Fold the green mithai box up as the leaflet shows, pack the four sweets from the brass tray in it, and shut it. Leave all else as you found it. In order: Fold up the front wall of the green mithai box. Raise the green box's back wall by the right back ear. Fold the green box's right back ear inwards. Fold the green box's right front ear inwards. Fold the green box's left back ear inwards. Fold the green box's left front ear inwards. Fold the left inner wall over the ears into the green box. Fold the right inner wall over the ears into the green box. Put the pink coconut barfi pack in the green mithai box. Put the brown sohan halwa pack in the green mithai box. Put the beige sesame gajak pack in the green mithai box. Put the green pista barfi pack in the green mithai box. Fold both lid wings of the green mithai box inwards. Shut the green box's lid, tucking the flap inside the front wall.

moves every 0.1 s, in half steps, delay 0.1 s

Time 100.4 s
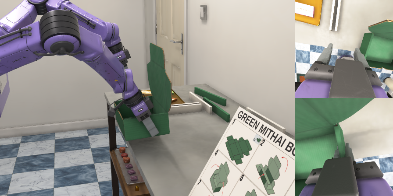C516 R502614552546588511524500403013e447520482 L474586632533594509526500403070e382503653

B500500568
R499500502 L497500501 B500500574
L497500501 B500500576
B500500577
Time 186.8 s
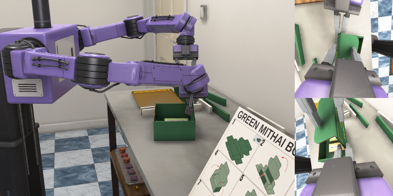C516 R538594575506557582600500493028e461547492 L533579586496593462400500510049e485534674

R476500469500500500511
R471500442e467502452
R468508430490500501511e463492450
R453528439470500502500e466472458
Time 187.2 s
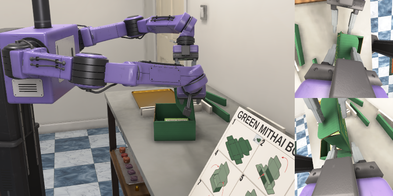C516 R535594571506557582600500493047e459546488 L533579586496593462400499510049e485534674

R438548462448502505508
R427562486432502506500
R426566502428502506504
R441566517438502504500
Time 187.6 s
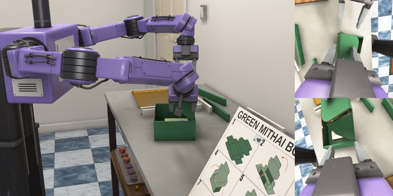C516 R525601564505577564600501492070e455537484 L533579586496593463400499510049e485533674

R458562528454502501500
R478556535472502500500
R492548534
R499542524
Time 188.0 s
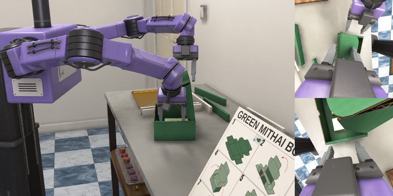C516 R518610568504590543600500491070e459530491 L533579586496593462400500510049e485534674

R501534512
R500522506
R500512502
hold
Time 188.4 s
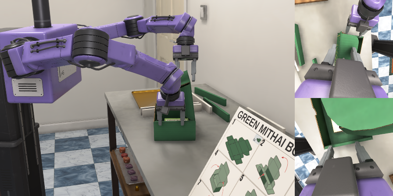C516 R518614570504591542600500490070e461531493 L533579586496593463400500510049e485533674

hold
L490518505500496494500
L475532509501494488500
L461544512501494484500
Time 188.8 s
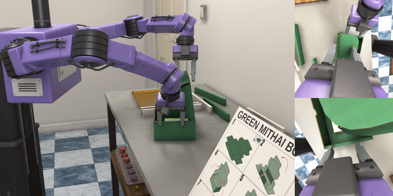C516 R518614570504590543600500490070e461532493 L532580587497593463400501509049e484534676

L455550515501494482500
L455552513499496480500e479516553
L455556511499496478500e481518545
L459560510499498476500e482524543
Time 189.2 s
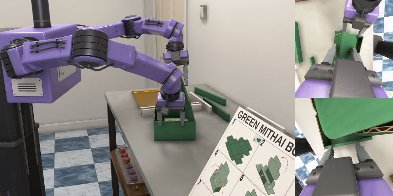C516 R518614570504590543600500490070e461532493 L525586588507592462401510505049e481535684

R502510502498498500500 L463562510499500476500
L467562508499500474500
L474560507499500474503
L480556505499500478500
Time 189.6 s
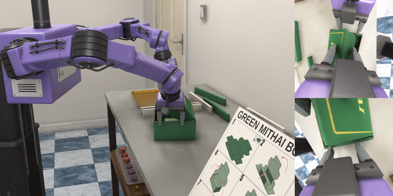C516 R518614570504590543600500491070e461532493 L518594589519590462403523505050e479538689

L486552503499500482500
L492548502499500482500
L494546502499500480500
L496546502499500480500
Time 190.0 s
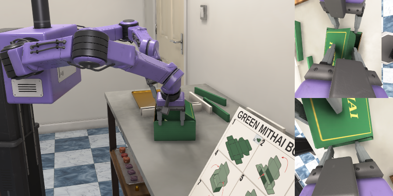C516 R518614570504590543600500491070e461532493 L514601589529587461406534505054e478541691

L496544502499500482500e498530506
hold
L502522500500500494500
L506512500
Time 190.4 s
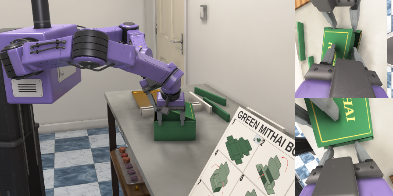C516 R518614570503590543600501491070e461532493 L513606589537584461409542505053e477544692

hold
hold
hold
L502514502504500530514
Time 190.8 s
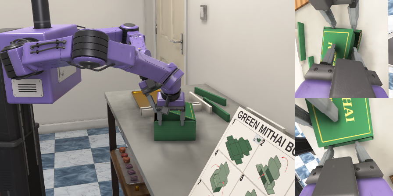C516 R518614570503590543600500491070e461532493 L513607589538584461410543505053e477544692

L498520502505498558525
L500524502506498574500e520500467
Re500506498 L502528500504500572500
L504532500501500552500
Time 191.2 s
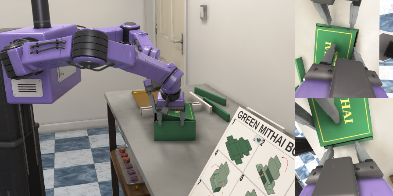C516 R518614570504590543600500491070e461532493 L512610589511592463401514505055e480543688

L504536500
L504532498
L504516498
hold
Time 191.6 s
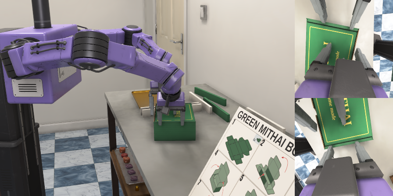C516 R518614570503590543600501491070e461533493 L512613590500593463400502505078e481546686

hold
hold
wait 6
R498474498 L502470506
R494438494498500500507 L499432518500500504505
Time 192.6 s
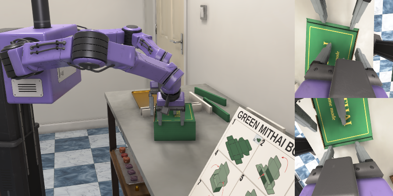C516 R518614570503590543600501491070e461533493 L512613590500593463400502505078e481546686

R485406485 L491404546
R467392474500500498509 L478400575500500502504
R452392461 L468412598
R446398455500500500508e435456442 L468424610502500500504e427482592
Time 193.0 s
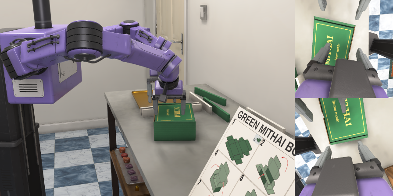C516 R516601567504591542600500491086e457526490 L511600597499593463400501505086e478540691

R445404451e431464442 L467432616
R447410451 L469434618502502500504
R458434464 L467434620
L467438616
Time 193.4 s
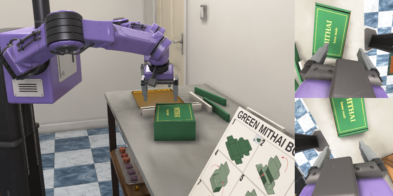C516 R507585559505591542600500490094e444519479 L505588617499593463400501505094e462537708

L475454587
L487474549500500502500
hold
hold
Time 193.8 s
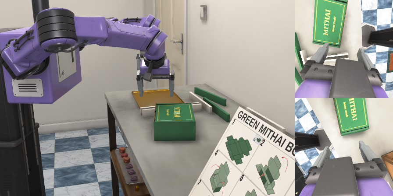C516 R505583558504591542600500491094e443518478 L502582627499593463400501505094e453538715

R500500498
L498500502
hold
hold
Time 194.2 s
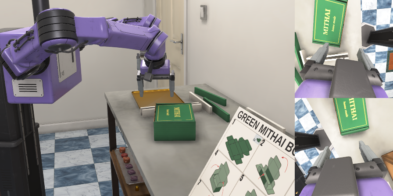C516 R505583558504591542600500491094e443518478 L502582628498593463400500505094e453538715

hold
hold
L500500500
hold
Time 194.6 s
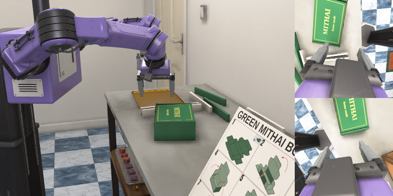C516 R505583558504591542600500491094e443518478 L502582628498593463400500505094e453538715

hold
hold
hold
hold
